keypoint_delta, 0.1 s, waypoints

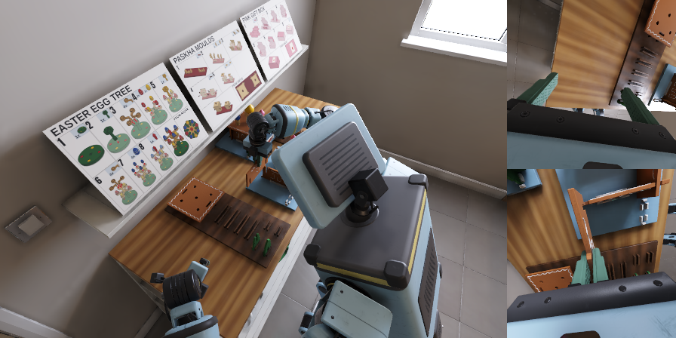R 6 826 794, -1 100 0, 86 0 -51, 7. L -184 820 293, -6 91 40, 44 -34 83, 110. Base. Camera 1858, -1 74 68, 100 1 0

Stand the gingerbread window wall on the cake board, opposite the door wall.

R542498566506499498498499503 L500499500501500500501500500 B500500500
